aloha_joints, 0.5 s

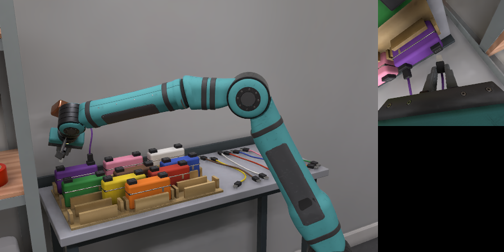R joints -35 21 81 -45 52 91, 880 424 163, 71 -19 -68, 46 85 25, 19. Base. Camera -442 1144 645, 67 -69 -27, -72 -69 -3
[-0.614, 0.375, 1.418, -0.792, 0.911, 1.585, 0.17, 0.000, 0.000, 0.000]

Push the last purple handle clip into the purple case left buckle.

[-0.662, 0.392, 1.496, -1.170, 0.903, 1.601, 0.09, 0.000, 0.000, 0.000]
